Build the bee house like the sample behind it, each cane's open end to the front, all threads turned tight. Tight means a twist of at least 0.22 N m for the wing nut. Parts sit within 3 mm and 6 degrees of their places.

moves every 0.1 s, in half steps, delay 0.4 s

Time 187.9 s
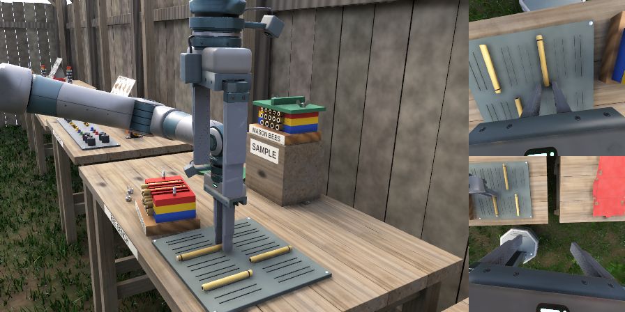C517 R492546385500600500536500407128e443457319 L493622475500600500449500586028e434554537

hold
hold
L498498501500500500495
hold
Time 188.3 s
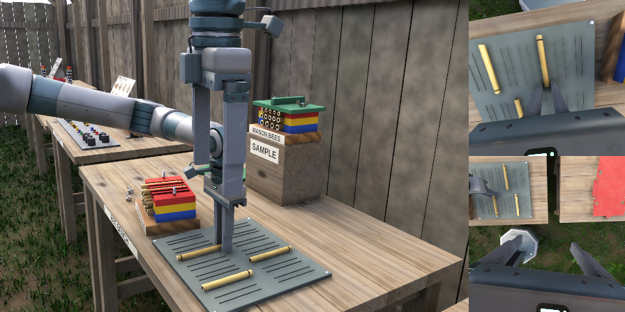C517 R492546385500600500536500407128e443457319 L493623475500600500449500586012e434554537

hold
L496484501
L494466502499504498500
L486430508499518498500
L475400514500538500500
L460382523502568499500
L444384533501592502500
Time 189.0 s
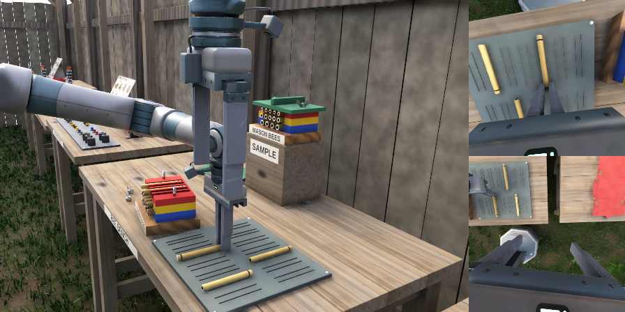C517 R492546385500600500535500407128e443457319 L493622475500600500449500586012e434553537

L432400540501610502500
L427418543501620502500
L426432542501624502500
L426440542501624502500
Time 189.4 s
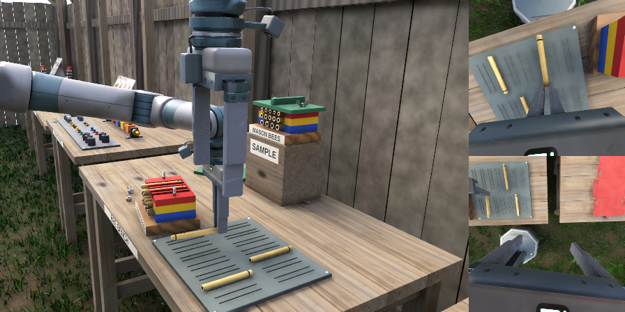C517 R492546385500600500536500407128e443457319 L489607477501600500470500596012e433543544

L426444542500624503500
L425448543500624503500
L427456543501624502500
L427466543501624502500
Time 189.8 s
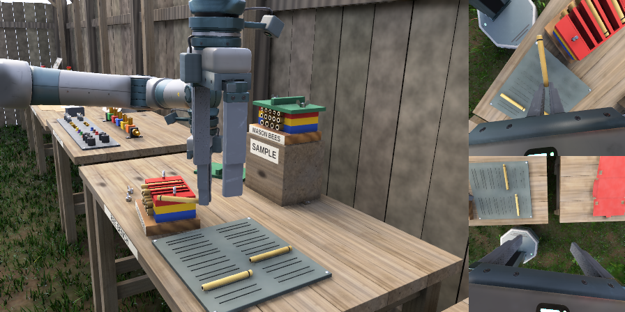C517 R492546385500600500536500407128e443457319 L478594483501600500535499594012e428535554

L427478543501624502500
L426490542501624502500
L426504542501624502500
L426518542501624502500
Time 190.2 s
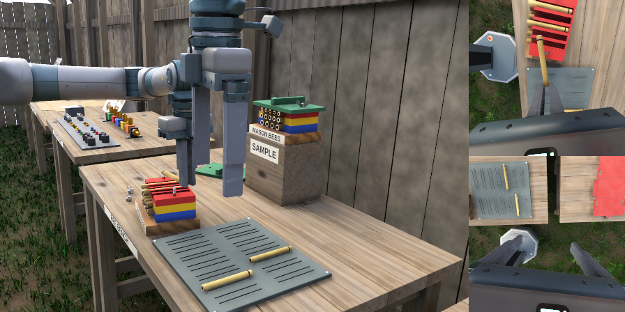C517 R492546385500600500536500407128e443457319 L467586490501600500587499550012e421531563

L427534543501624502500
L427546543501622502500e439526545
L430556541501618502500e437526543
L435556537501608502500e439528539
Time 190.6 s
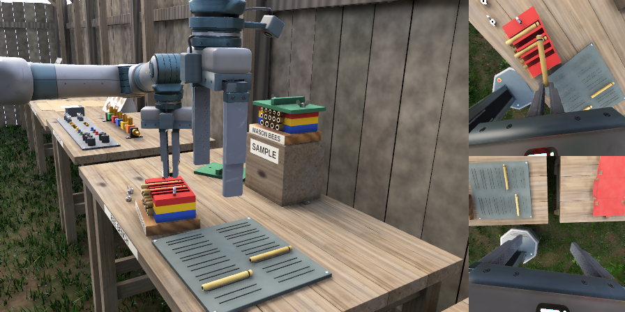C517 R492546385500600500536500407128e443457319 L455585497501600500599499484012e412532571

L446548529501588502500
L463536521500564500500
L477522513500538500500
hold
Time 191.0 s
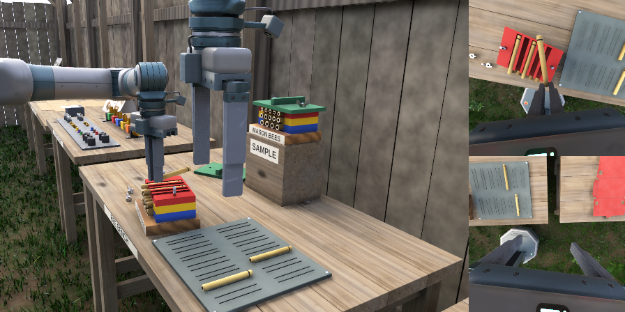C517 R492546386500600500536500407128e443457319 L444592504501600500567500426012e402536578

hold
L497498500500502500500
L497498500
hold
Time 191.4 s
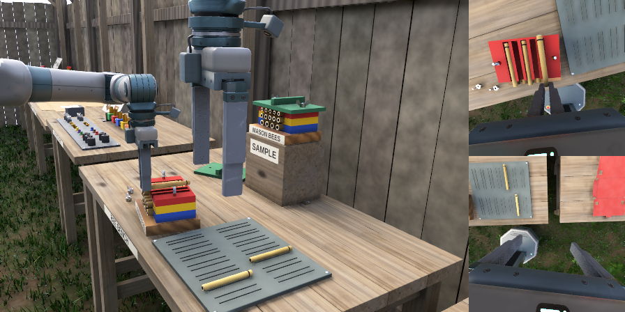C517 R492546386500600500536500407128e443457319 L439598507501600500537500407012e397539581

L497502500
L497506500
L497514500
L497522500
L497528500
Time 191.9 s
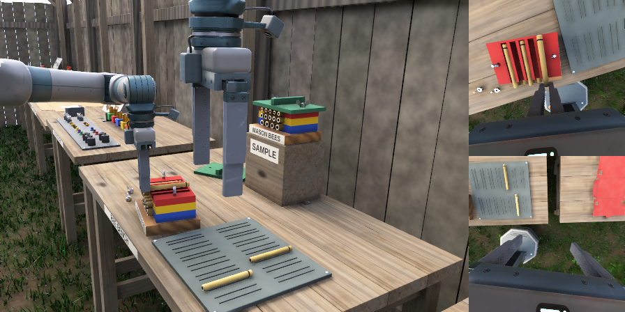C517 R492546386500600500536500407128e443457319 L438598507500600500536500407012e397539581

L498530501500500500500
L498524501
hold
L499506498500500500510
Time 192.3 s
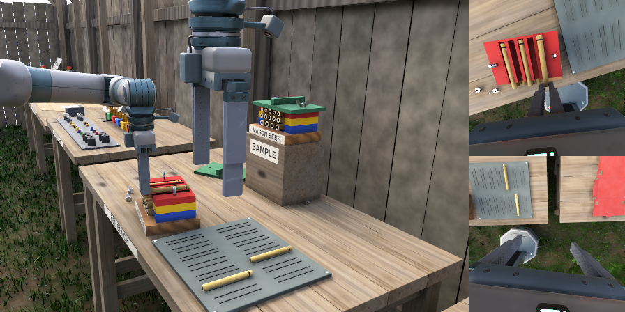C517 R492546386500600500536500407128e443457319 L438601507500600500536500407012e397541581

L499500498500500500509
hold
hold
hold
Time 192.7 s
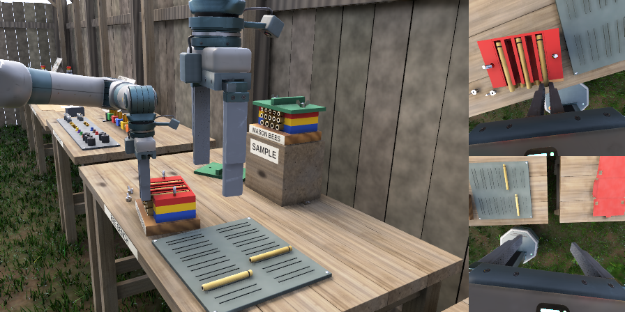C517 R492546386500600500536500407128e443457319 L438605507500600500536500407013e396543581

hold
L498484501
L500464500
L508428494
L522406483500498500507
L560420456500496500500
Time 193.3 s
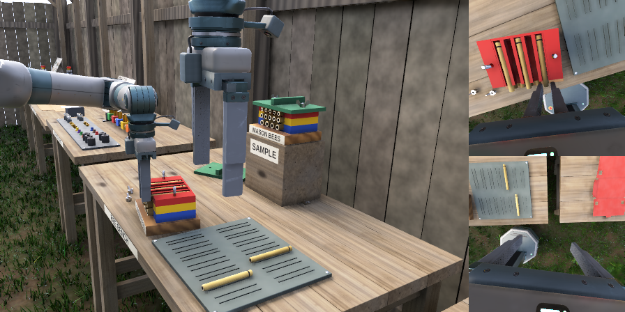C517 R492546386500600500536500407128e443457319 L438604507500600500536500407021e396543580

L595454430500494500500e602474429
L621496412500492500500e616496408
L631522404500490500500e616506395
L634540405500490500500
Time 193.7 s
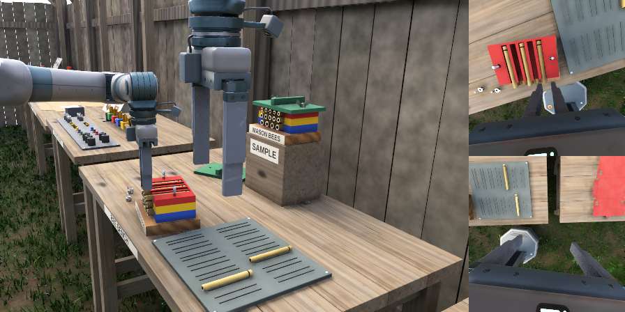C517 R491546386500600500535500407128e443457319 L442592505500600500537500407028e401536578

L632550406500490497500
L630556407500490497500
L629560408499490496500
L629562408499490496500
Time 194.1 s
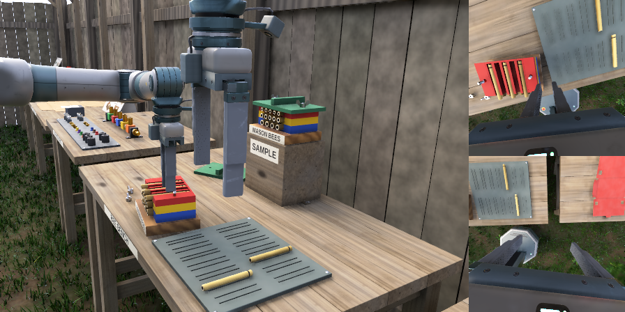C517 R492546385500600500535500407128e443457319 L462594490499600500541501409028e420536563

L629562408499490496500
L624560412500490497500
L615556419500492497500
L592546436500494497500
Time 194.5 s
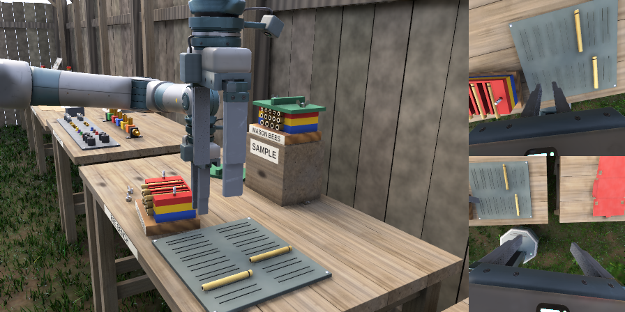C517 R492546385500600500536500407128e443457319 L483603475499600500546501411028e434540544

L569534455
L539520475
L517510489499498496500
hold
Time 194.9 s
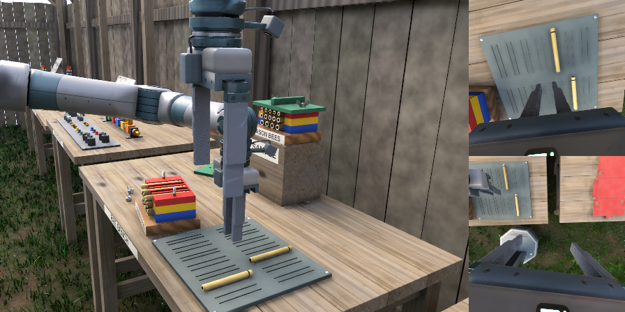C517 R492546385500600500535500407128e443457319 L502612462498600500550501414028e443543522

hold
L498498501
hold
L501502502
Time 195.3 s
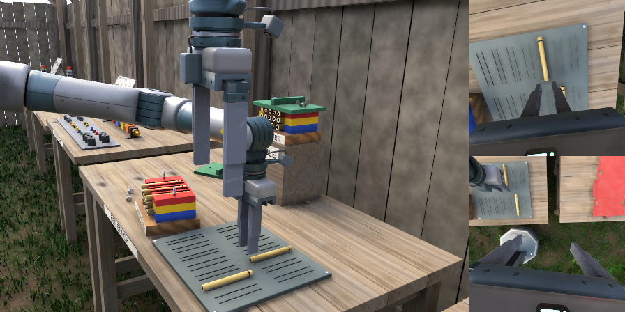C517 R492546385500600500536500407128e443457319 L507614458500600500551500414028e445544516

L502508503
L504520505
L502532503
L500536503
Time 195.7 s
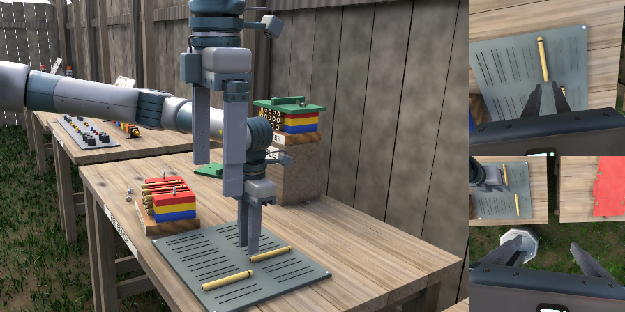C517 R492546385500600500536500407128e443457319 L507615458500600500551500414028e445544516

L498536501
L498526501
L497516500
hold
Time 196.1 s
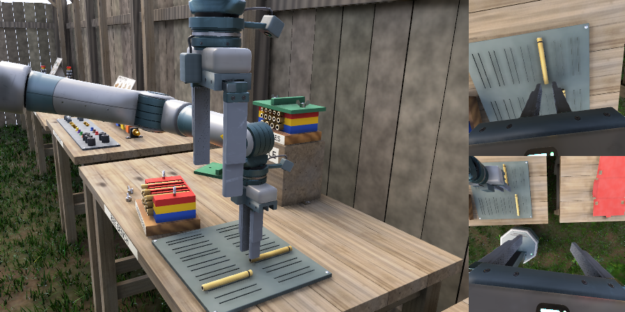C517 R492546385500600500535500407128e443457319 L508619459500600500551500414028e444547515

hold
hold
L497498502500500500480
hold
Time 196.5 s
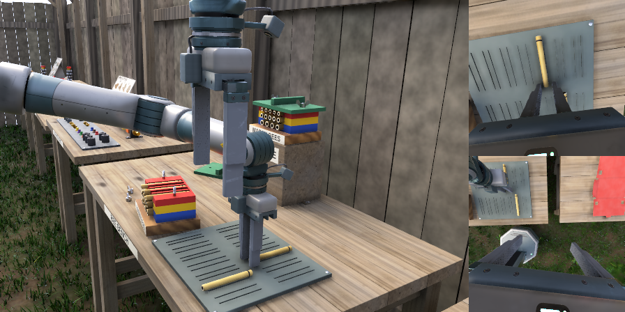C517 R492546385500600500536500407128e443457319 L508623459500600500551500414028e444548515

hold
hold
hold
L497498500500500500495
hold
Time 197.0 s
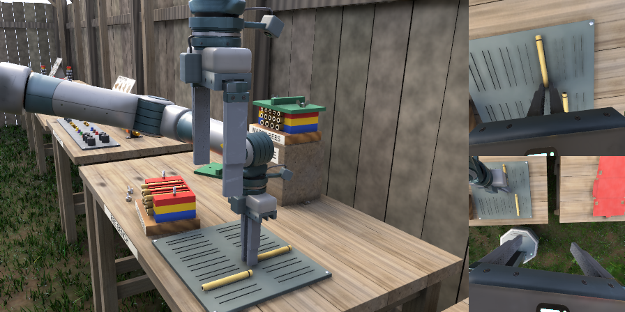C517 R492546385500600500536500407128e443457319 L508623459500600500551500414012e444549515

hold
L496482501
L492464506
L475432520
L454408535500502500500
L427396556500504500500
L406396575500506500500
L389408588500508500500e449468627
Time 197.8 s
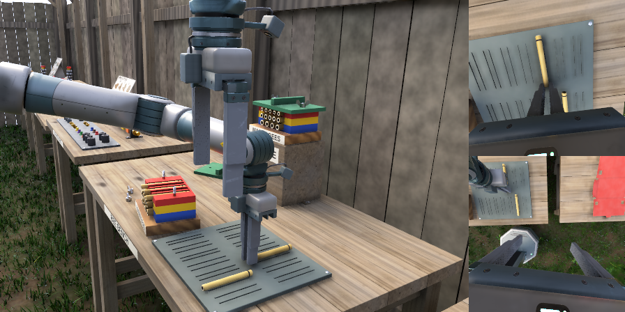C517 R492546385500600500536500407128e443457319 L508620459500600500551500414012e444546517

L379420595500508503500
L373434600500508503500
L370444603500508503500
L364456605500508503500
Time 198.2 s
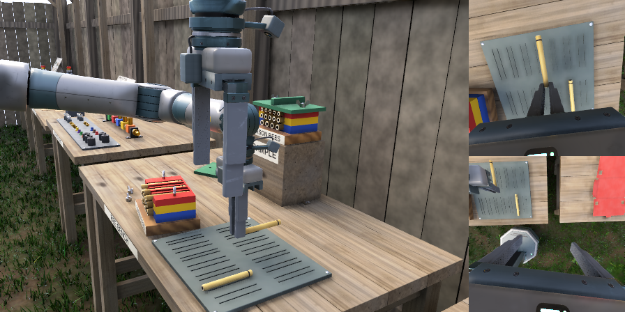C517 R492546385500600500536500407128e443457319 L497604468501600500549499413012e439539535

L364466605501508502500
L360480607502508503500
L362492609502508503500
L362504609501508504500
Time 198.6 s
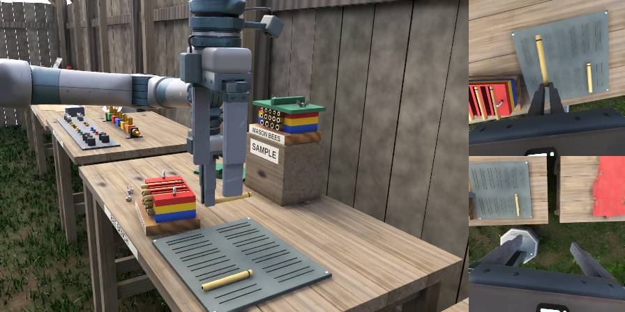C517 R492546385500600500535500407128e443457319 L478594483502600500545499411012e426536555

L363512608500510503500
L368516601
L378518594500508503500
L402514576
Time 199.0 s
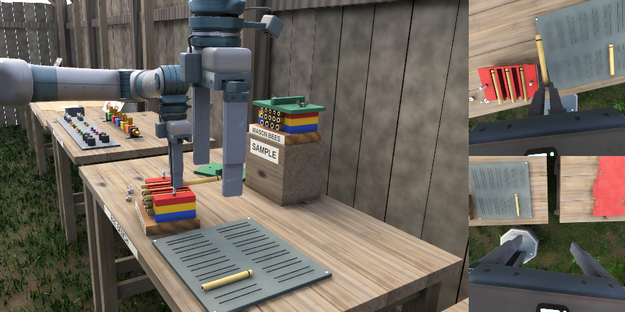C517 R492546385500600500536500407128e443457319 L456591500502600500541500409012e408535574

L427510556501506502500
L456506531
L478502514
L491500505
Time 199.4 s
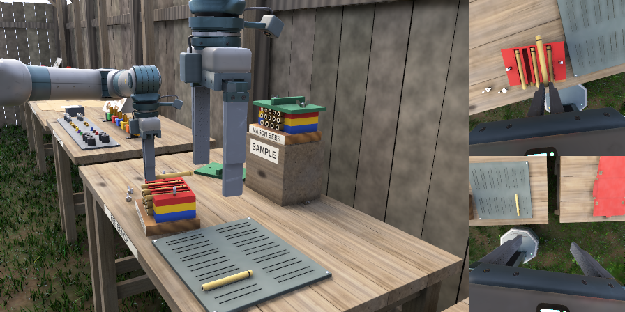C517 R492546386500600500536500407128e443457319 L436593516501600500537499407012e386536587

hold
hold
hold
L498518501
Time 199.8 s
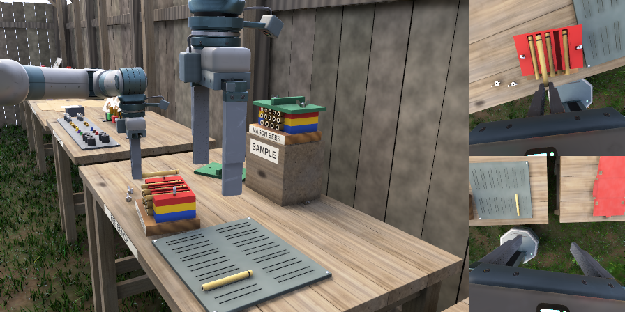C517 R492546386500600500535500407128e443457319 L429594522501600500535500406012e379536590

L498538501500498500500e496514501
L498548501e496522498
L499544498e498522497
L499534498e498522497
L499528498e497516500
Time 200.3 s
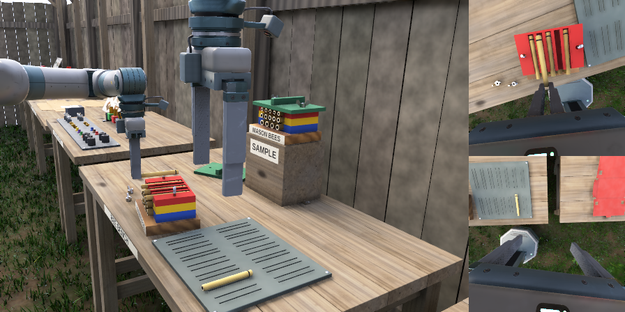C517 R492546386500600500536500407128e443457319 L429596522500600500535500406012e379538590

L497520500
L497510500500500500510
L497504500500500500509
hold
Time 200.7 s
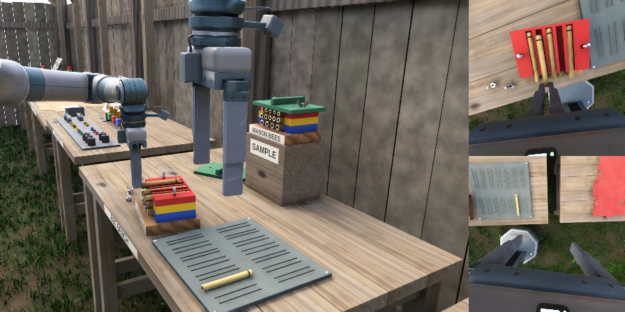C517 R492546386500600500536500407128e443457319 L429603522500600500536500407012e378541590

hold
hold
hold
L497484500
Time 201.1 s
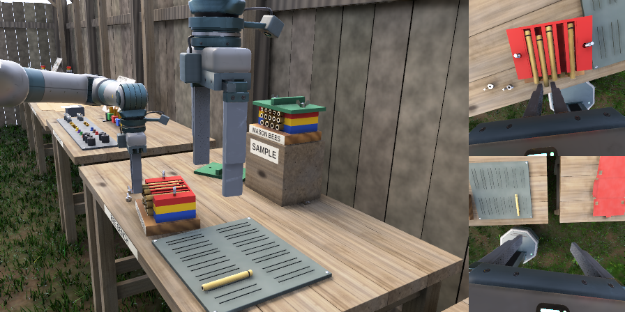C517 R492546386500600500535500407128e443457319 L429605522500600500536500407021e378541590

L499464498
L502430493
L509408483500500500507
L531418446500498500500
L552446407498496501500
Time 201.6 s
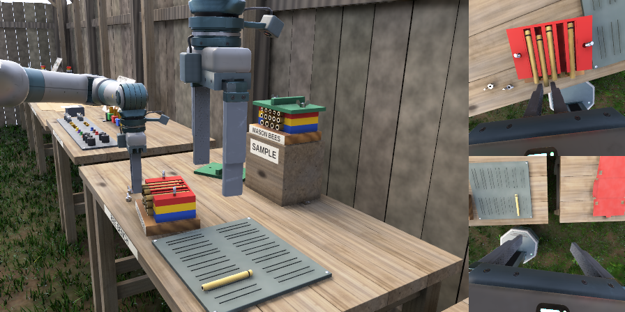C517 R492546386500600500536500407128e443457319 L429603522500600500536500407021e378540590

L569480376498494501500e650494420
L578504362500492500500e655504406
L578518359500492500500
L578528359499492498500
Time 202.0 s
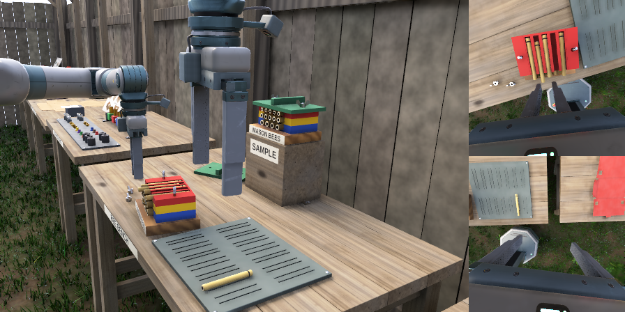C517 R491546386500600500535500407128e443457319 L433591516500600500537500407028e388535586

L577536360499492498500
L576540363499492498500
L576544363499492498500
L578546365499494498500
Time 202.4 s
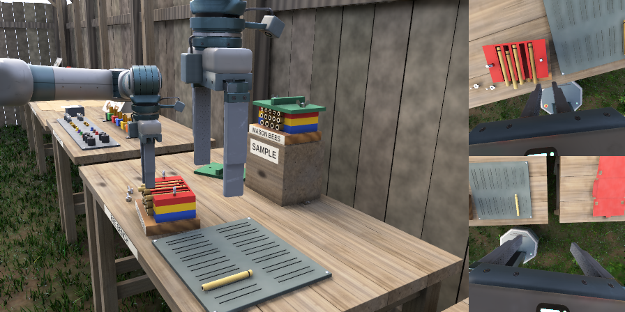C517 R492546385500600500536500407128e443457319 L446593493499600500541500409028e412536570

L576548366499494498500
L576548366500494497500
L576548366500492497500
L576548366499492496500
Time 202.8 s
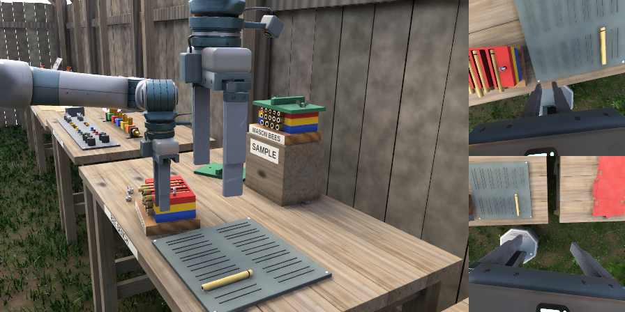C517 R492546385500600500536500407128e443457319 L459600471499600500545501411028e430541550

L574546373498492497500
L568540385498494497500
L553532409
L539524432
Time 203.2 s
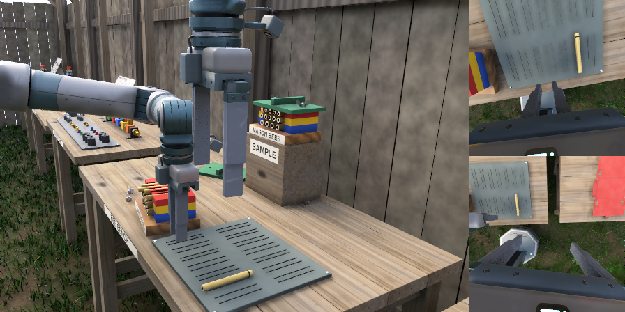C517 R492546385500600500536500407128e443457319 L471607449499600501548501412028e441545528

L522514463499498498500
hold
hold
hold
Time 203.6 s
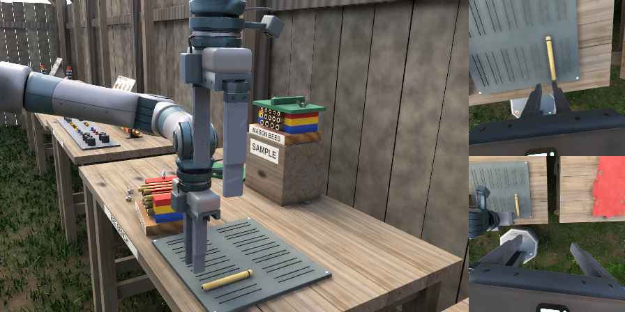C517 R492546385500600500535500407128e443457319 L481613433499600500551501414028e445547510

L498498501
hold
L498502501
L501510502
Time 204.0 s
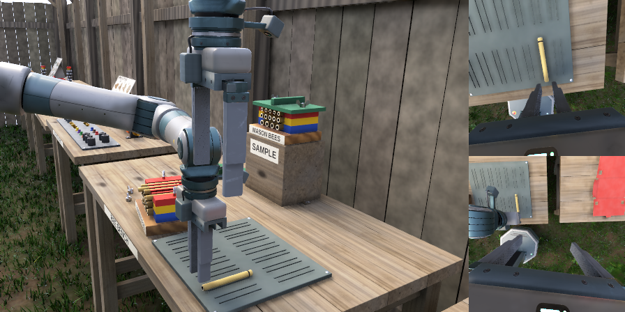C517 R492546386500600500536500407128e443457319 L482614430499600500551500414028e446548507

L502522503500498497500
L502532503
L500536503
L498536501500500500500
L498528501
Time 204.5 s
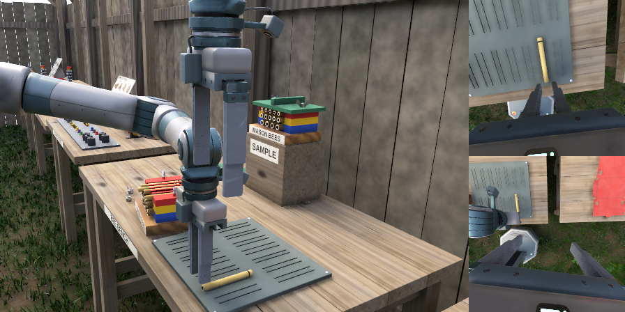C517 R492546385500600500535500407128e443457319 L483616430500600500551500414028e446549507

hold
hold
hold
L497498500500500500480
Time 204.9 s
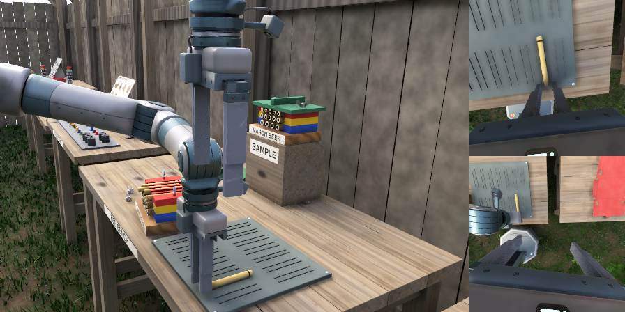C517 R492546385500600500535500407128e443457319 L483622431500600500552500414028e445552507

hold
hold
hold
hold
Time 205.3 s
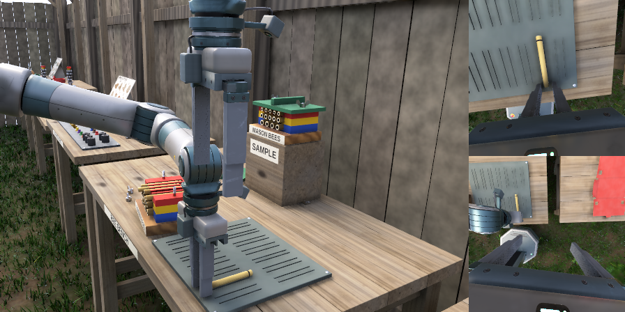C517 R492546385500600500536500407128e443457319 L483623431500600500552500414019e445552507

L498498501499500498496
hold
hold
L497498502500500500500
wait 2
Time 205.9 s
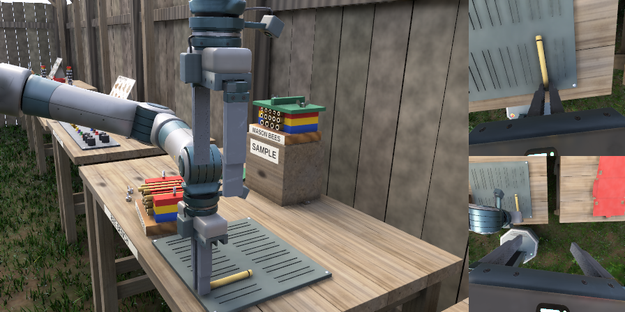C517 R492546385500600500536500407128e443457319 L483623431500600500552500414012e445552507

hold
L498498501
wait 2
L496484501
L491464502
L474428505500504500500
L452398509500508500500
L424378513500514500500
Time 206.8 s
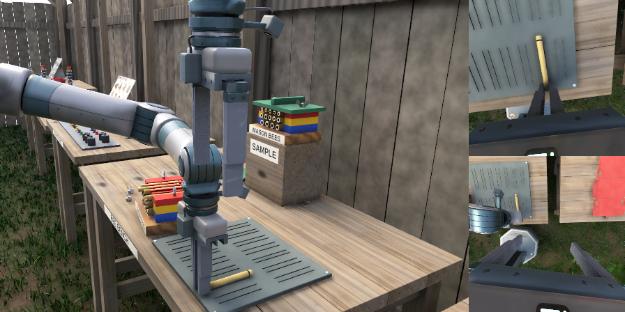C517 R492546385500600500536500407128e443457319 L483623431500600500552500414012e445552507

L404372516500518500500e502442539
L391380519501520502500e499444538
L389392520501520502500e499424538
L405416518501518502500e501420527
